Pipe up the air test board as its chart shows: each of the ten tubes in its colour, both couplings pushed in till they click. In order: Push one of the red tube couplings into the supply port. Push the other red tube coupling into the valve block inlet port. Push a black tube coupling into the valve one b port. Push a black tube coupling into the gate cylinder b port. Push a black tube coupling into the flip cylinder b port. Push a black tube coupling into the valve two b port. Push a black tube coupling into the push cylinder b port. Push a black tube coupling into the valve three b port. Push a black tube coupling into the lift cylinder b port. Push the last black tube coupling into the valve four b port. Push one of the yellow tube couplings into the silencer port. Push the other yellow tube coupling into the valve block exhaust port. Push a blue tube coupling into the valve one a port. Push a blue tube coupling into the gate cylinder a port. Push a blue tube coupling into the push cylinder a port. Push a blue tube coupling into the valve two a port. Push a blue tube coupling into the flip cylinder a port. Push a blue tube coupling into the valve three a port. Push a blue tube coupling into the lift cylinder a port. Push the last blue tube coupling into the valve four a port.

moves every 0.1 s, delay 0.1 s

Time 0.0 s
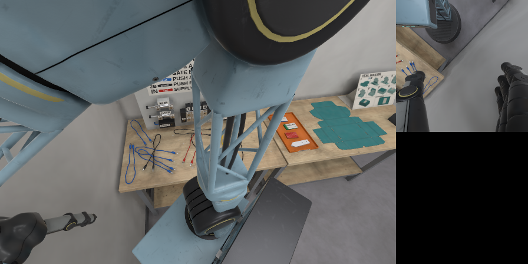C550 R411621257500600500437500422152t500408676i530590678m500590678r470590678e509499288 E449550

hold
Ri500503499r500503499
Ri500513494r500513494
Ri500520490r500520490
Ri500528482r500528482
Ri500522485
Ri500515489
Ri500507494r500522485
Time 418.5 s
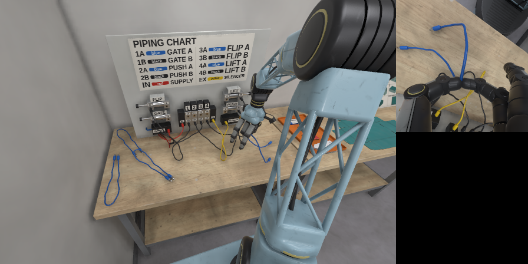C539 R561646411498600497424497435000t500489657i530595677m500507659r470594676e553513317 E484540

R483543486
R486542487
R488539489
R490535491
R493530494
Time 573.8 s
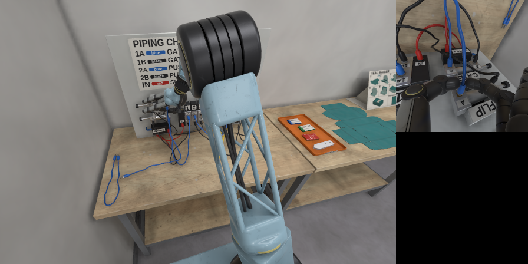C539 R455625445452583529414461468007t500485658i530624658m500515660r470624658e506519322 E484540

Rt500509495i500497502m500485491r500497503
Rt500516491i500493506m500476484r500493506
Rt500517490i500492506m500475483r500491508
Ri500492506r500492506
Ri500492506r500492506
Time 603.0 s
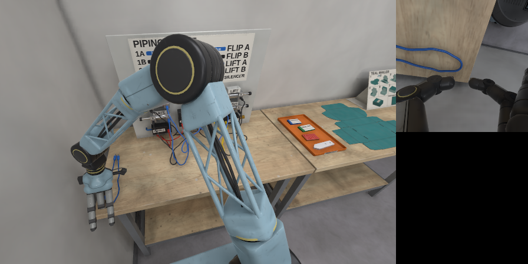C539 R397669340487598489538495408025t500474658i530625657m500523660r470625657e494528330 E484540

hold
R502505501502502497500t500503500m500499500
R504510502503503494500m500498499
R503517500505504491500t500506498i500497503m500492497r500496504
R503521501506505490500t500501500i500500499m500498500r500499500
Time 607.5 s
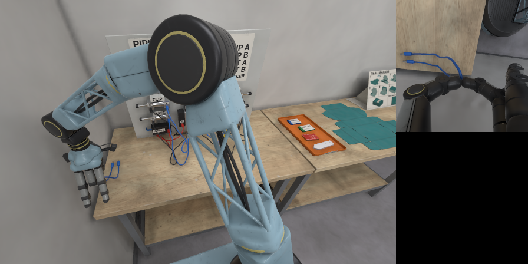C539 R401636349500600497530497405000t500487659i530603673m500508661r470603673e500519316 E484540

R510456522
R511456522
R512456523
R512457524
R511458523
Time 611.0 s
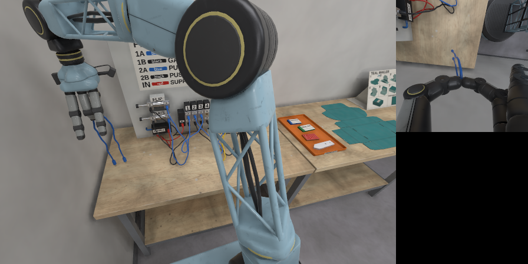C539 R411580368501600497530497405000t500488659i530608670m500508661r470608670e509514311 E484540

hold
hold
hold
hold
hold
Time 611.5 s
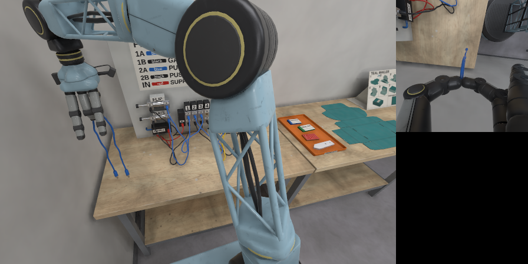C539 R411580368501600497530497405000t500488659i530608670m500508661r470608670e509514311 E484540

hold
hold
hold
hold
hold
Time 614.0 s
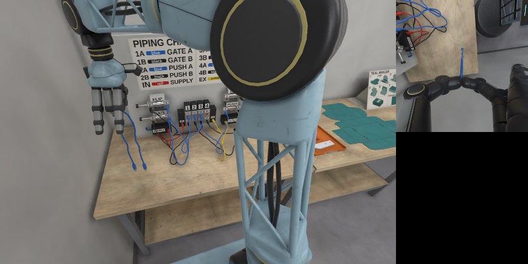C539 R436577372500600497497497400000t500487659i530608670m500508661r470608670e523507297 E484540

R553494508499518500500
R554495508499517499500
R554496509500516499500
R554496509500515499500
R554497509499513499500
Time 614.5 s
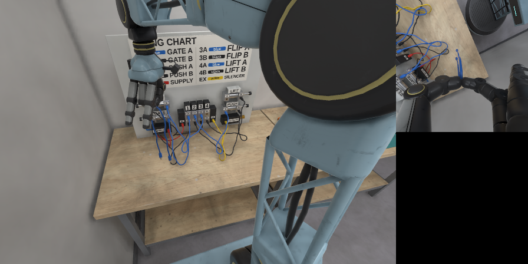C539 R465575376498600497466497406000t500487659i530608670m500508661r470608670e532504283 E484540

R553499511499511499500
R553499511500510499500
R553500511500509499500
R553500512500508499500
R553502512500507499500
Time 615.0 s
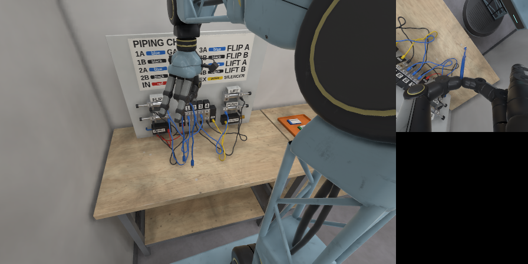C539 R495575383498600497449496414000t500487659i530608670m500508661r470608670e536503276 E484540

R553501512500507499500
R553500512500507499500
R553501512500507500500
R553501512500507500500
R553501512500507499500
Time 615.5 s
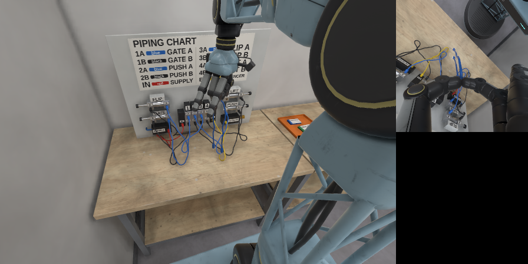C539 R524575389497600497438496422000t500487659i530608670m500508661r470608670e538503277 E484540

R552501512500507499500
R552502513501507499500
R553502513501507499500
R552501515500507499500
R550501518500506499500
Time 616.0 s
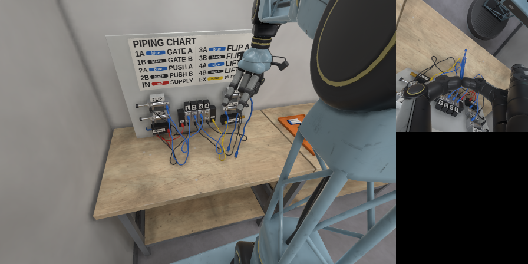C539 R553576397497600497428496430000t500487659i530608670m500508661r470608670e541504284 E484540

R549503520500506499500
R548503522500505499500
R547503524500505499500
R546503527501505499500
R545503529501504499500
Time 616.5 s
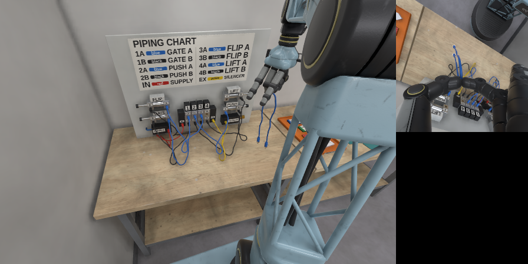C539 R579578410497600497422496438000t500487659i530608670m500508661r470608670e547507301 E484540

R544503531501504499500
R543504533500504500500
R542504533500504500500
R541506532501503499500
R538507530501503499500
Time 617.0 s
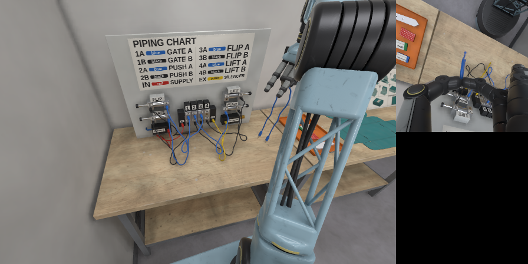C539 R602580427497600497418496444000t500488659i530608670m500508661r470608670e557517324 E484540

R534509526501503499500
R530513523501503499500
R525516519
R520518516501501500500
R515522512501501500500
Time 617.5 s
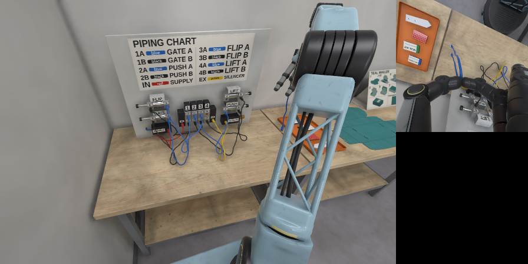C539 R618587439497600497415496447000t500488659i530608670m500508661r470608670e567528339 E484540

R509524508
R501525502501501499500
R496525498
R495515497
R498504499500500500500
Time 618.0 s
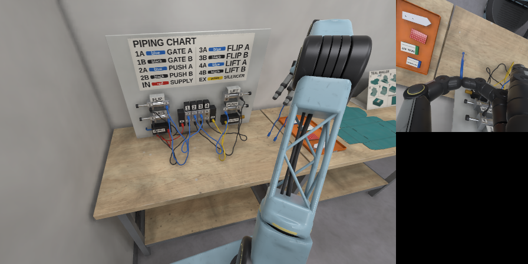C539 R619600441497600498414497448000t500488659i530608670m500508661r470608670e567529340 E484540

hold
R500499500
hold
hold
hold
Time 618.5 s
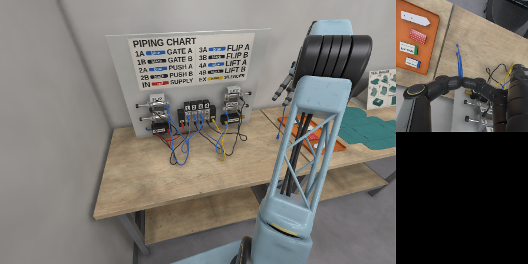C539 R619600441497600498414497448000t500488659i530608670m500508661r470608670e567529340 E484540

R499499500
hold
hold
hold
R492510494
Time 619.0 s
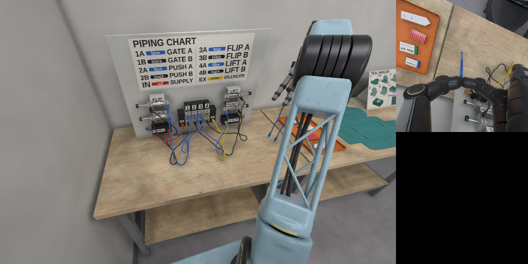C539 R619599441497600498414497448000t500488659i530608670m500508661r470608670e567529340 E484540

R483519489
R475521485
R471519483
R467518479
R463517477
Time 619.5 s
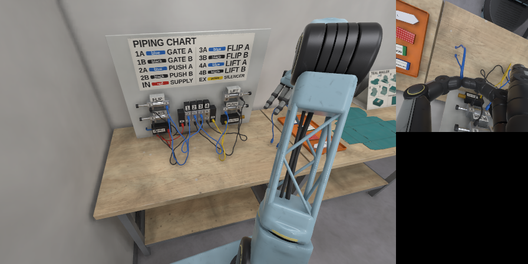C539 R605610432497600498414497448000t500488659i530608670m500508661r470608670e559521330 E484540

R460517475
R458518475
R458520475
R459522475
R461526476
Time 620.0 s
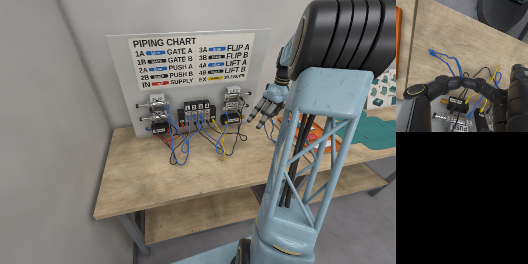C539 R583621419498600498414497448000t500488659i530608670m500508661r470608670e550513317 E484540

R463529477
R465533479
R468536480
R470538482
R472539483
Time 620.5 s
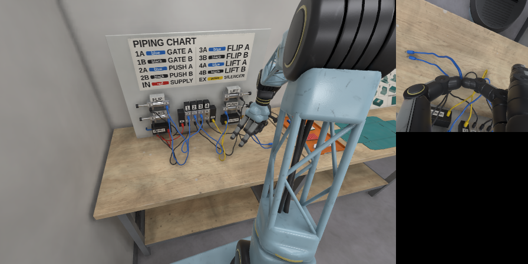C539 R564640407498600498414497448000t500488659i530608670m500508661r470608670e546511312 E484540

R475540485
R478541487
R482541488
R484541490m500471478
R487538492
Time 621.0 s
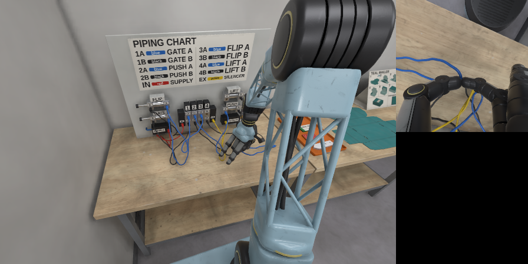C539 R553663400498600498414497449000t500488659i530608670m500508661r470608670e544514319 E484540

R490534493e495508519
R492529494
R493524496
R496519498
R497515498
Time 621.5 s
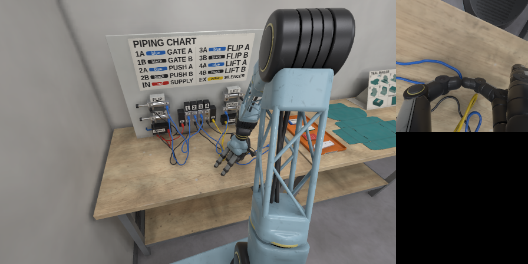C539 R549678398497600498414497449000t500487659i530608670m500508661r470608670e542518329 E484540

R498510499
R499506499
R500503499t500512491i500504497m500481485r500504497
Rt500498496i500510493m500500494r500510493
Rt500488500i500509493m500514498r500509493
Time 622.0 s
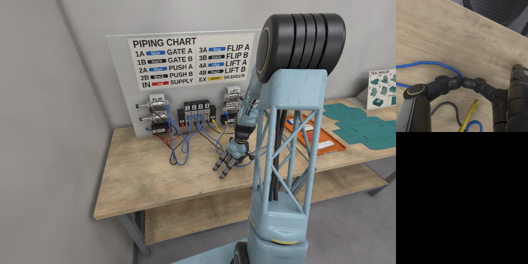C539 R548682397497600498414497449000t500487658i530609669m500508661r470609669e542519331 E484540

Rt500486500i500516487m500517499r500516487
Rt500487501m500516502
Rt500494500m500507501
Ri500505496r500505496
Rm500499500
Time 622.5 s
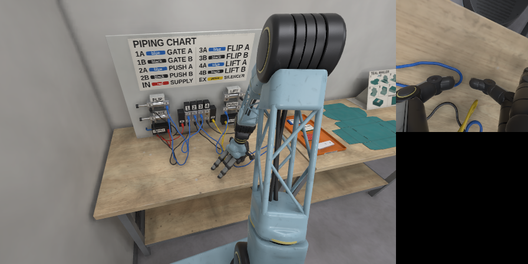C539 R548682397497600498414497448027t500474658i530624657m500524660r470624658e542519331 E484540

hold
R500499500t500499500m500501500
R500495500t500495500m500505500
R500491500t500498500m500502500
R500489500t500496500m500504500
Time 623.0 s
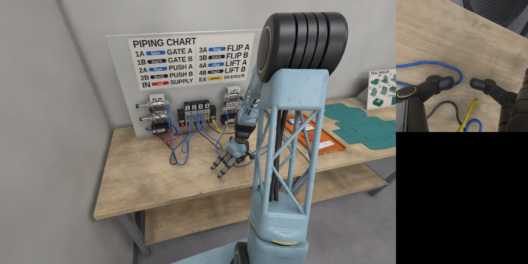C539 R548680397497600498414497449032t500471658i530625657m500527660r470625657e542518329 E484540

R500489500t500499500m500501500
R500493500t500496500m500504500
Rt500493500m500507500
Rt500490506m500510506
Rt500488511m500511511
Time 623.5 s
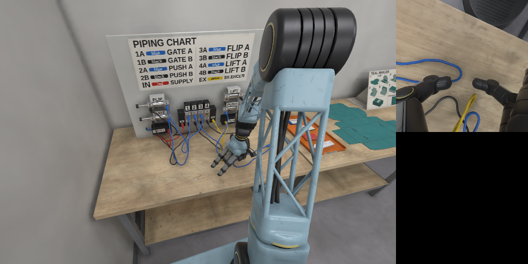C539 R548677397497600498414497448044t500465658i530625657m500534661r470625657e542517327 E484540

Rt500489514m500510513
Rt500489513m500510512
Rt500489509m500511508
Rt500491504m500509504
Rt500495501
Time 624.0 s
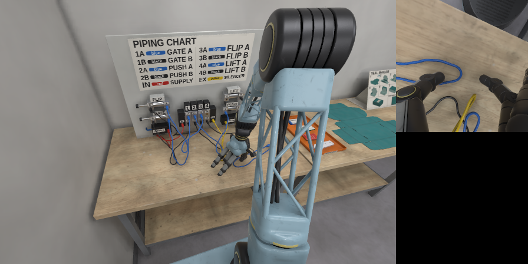C539 R548677397497600498414497448080t500448676i530625657m500551678r470625657e542517327 E484540

hold
hold
Rt500499500
Rt500499500
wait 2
R500495500
R500489500t500502500m500498500
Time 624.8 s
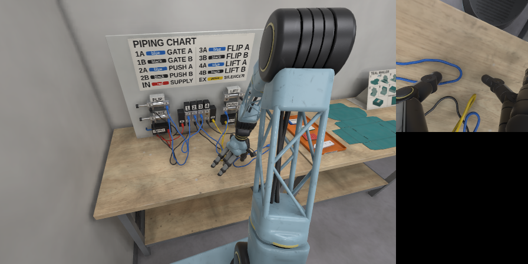C539 R548677397497600498414497449084t500445676i530625657m500553678r470625657e542517326 E484540

R502479500t500505500m500494500
R504469500501501500500t500509496m500491496
R507460501502502501500t500511491m500489491
R511454501502503501500t500508500i500498502m500489500r500498502
R517453501502504501500t500501499i500499500m500500499r500500499
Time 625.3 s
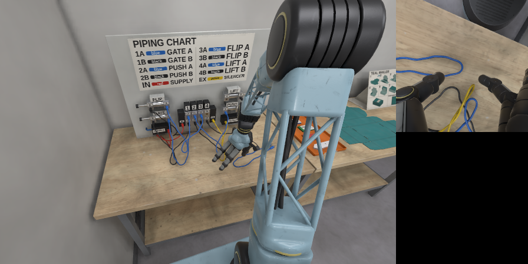C539 R551661398496600500413497450063t500455671i530625657m500542672r470625657e543511313 E484540

R522454501503506501500t500502496i500499500m500500497
R527455502505507502500t500508497i500498501m500489496r500499501
R531457502506508502500t500500498i500502499m500501499r500503497
R533459502506509502500t500501499m500498500r500504496
R533460503506508501500t500508497i500496503m500489496r500500499
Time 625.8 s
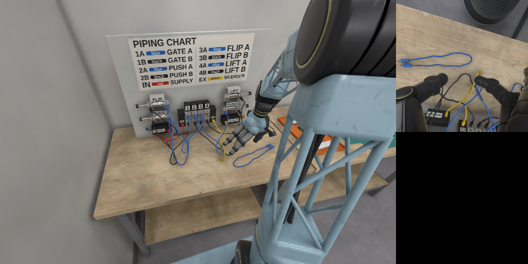C539 R564636399494599510408498461054t500459670i530625657m500537671r470622660e544506295 E484540

R533460502506508501500t500498498i500499500m500503498r500503497
R532459502506508501500t500502499i500499500m500498499r500503497
R528464502505508501500t500495499i500503497m500509500
R523470501504506500500i500503497r500505496
R515478501503504500500t500496500i500503497m500505500
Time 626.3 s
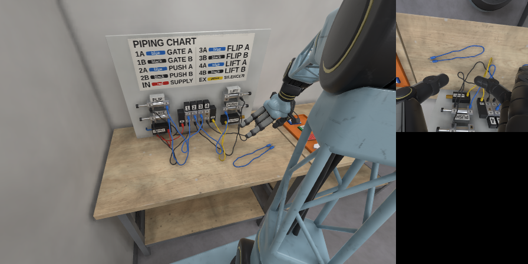C539 R581615400494598521403499475052t500461666i530618663m500537669r470619662e545504285 E484540

R509486500i500503497
R504494501501501500500i500504496r500504496
hold
R500500500i500506495r500503497
Rr500504496
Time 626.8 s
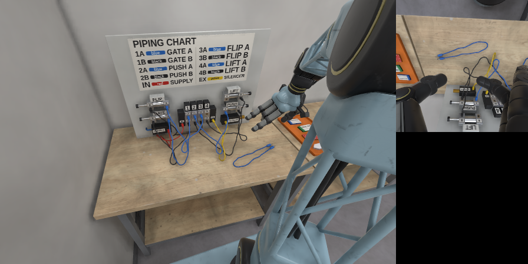C539 R585609400494597524402500478059t500457667i530615665m500540669r470621660e545504284 E484540

Rr500503497
Ri500505496r500503497
R502504502499504500500i500505496
R506510505498510501500i500505496r500503497
R511521510498519503500i500504496
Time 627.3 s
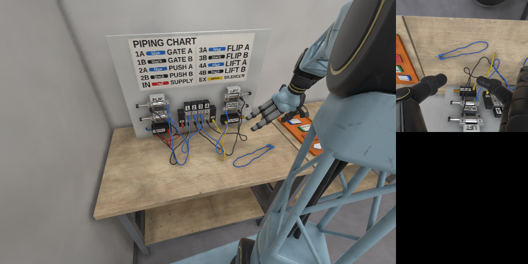C539 R585610401495597523402500482059t500457667i530621660m500540669r470621661e545504286 E484540

R517533515498530504500i500503497
R522540518497537505500r500503497
R523543520498540506500
R524543519499540506500r500503497
R523542519501540506500r500503497
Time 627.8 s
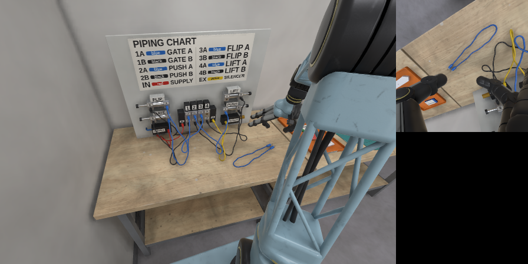C539 R596630410499598520411490544059t500457667i530624657m500540669r470618662e550509307 E484540

R520542521502537505500r500506494
R514540522502532505500e502517540
R505537524502525504500
R495533526502517503500
R490530527502512502500
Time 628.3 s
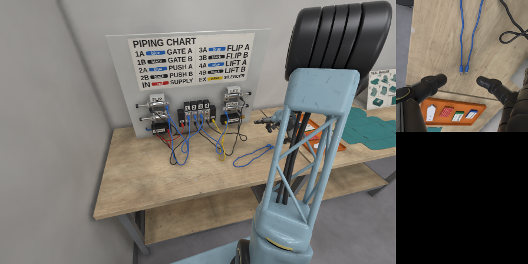C539 R603652422501598521452482586059t500457667i530624657m500540669r470619662e552519329 E484540

R487530528502510502500
R488530527502509502500
R489529523502508502500
R492527517502506501500
R495525509502503501500
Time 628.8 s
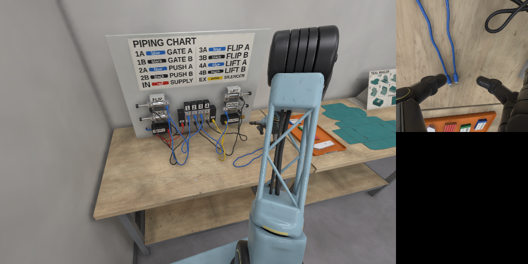C539 R597668436501597523469479593059t500457667i530624657m500540669r470619662e551528344 E484540

R500521500
R504516492
R506510486
R511503480
R512500476500500500500
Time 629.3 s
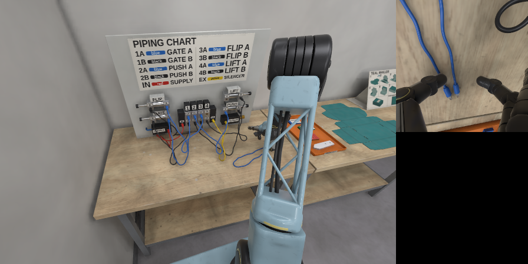C539 R599677433501597524471478593059t500457667i530624657m500540669r470619662e556529344 E484540

R513500475
R512499476e505493488
R513497476
R510492480
R507483487
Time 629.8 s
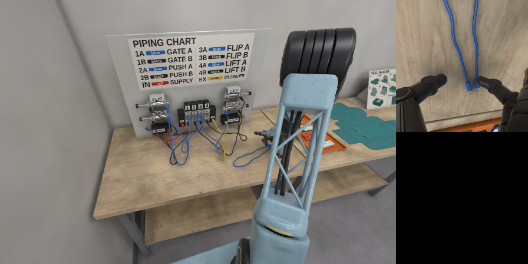C539 R606676420501597524471477593059t500457667i530624657m500540669r470619662e559525337 E484540

R503480494
R500483498
R500489500
hold
hold
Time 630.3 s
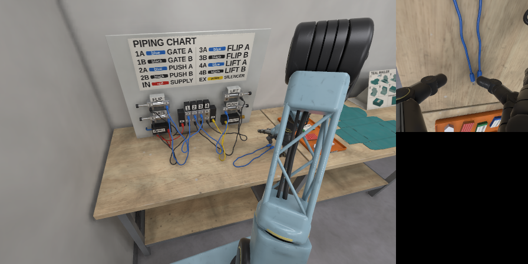C539 R607668417501597524471477593059t500457667i530624657m500540669r470619662e557521332 E484540

hold
hold
hold
R502498506499500499500t500502497m500499497
R505497513498500498500t500505492m500495492
R508495523496500496500t500508491m500492491
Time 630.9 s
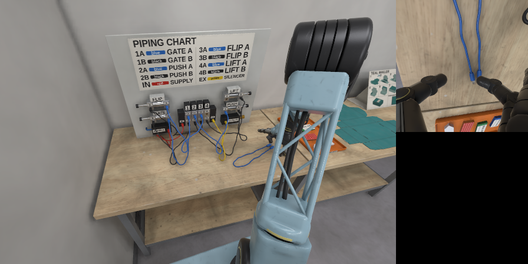C539 R608667419502597523471479593057t500458666i530624657m500539668r470619662e556523334 E484540

R512493531494501494500t500510494m500490494
R513491536493501493500t500508497m500490498
R513492535493500493500m500494499
R510494526495500494500t500504500m500495500
R506496516497500496500t500503501m500496500
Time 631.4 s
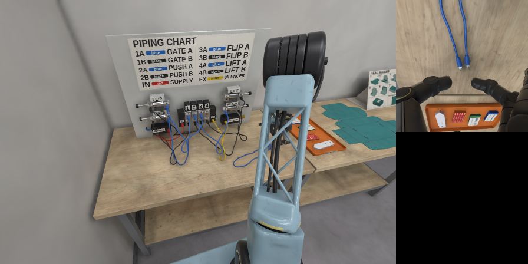C539 R614663435512599512470493595033t500470657i530624657m500527660r470619662e550532349 E484540

R503498507t500504501m500497500
R501499502t500505499i500498501m500496498r500505496
Rt500501500i500501500m500499500r500506495
Rm500498500
R498500500t500501500i500500501m500496499r500503498
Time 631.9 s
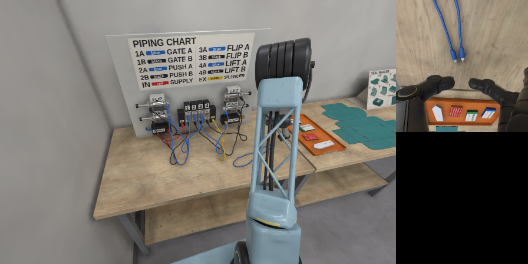C539 R615663438515598510470495595025t500474657i530624657m500523659r470622659e549534351 E484540

R493503500502500501500t500498502i500499501m500500502
R485507500505500502500t500491507i500499501m500511507r500501499
R474512500508500504500t500484509i500501499m500519510
R467514501510500505500i500501499m500517507
R472516500508500504500
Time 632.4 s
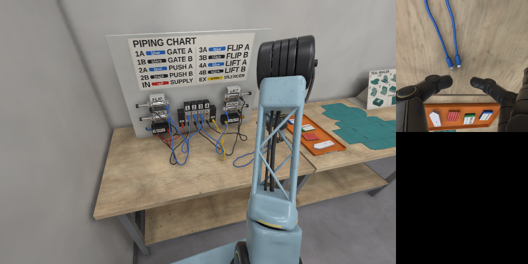C539 R607667439511598518470485594046t500464665i530624657m500534667r470625657e549530346 E484540

R480516500506500503500
R490517500e504502503
R497516500t500498500e503505507
R500513500t500500499e504505506
R500509500t500500499e503504503
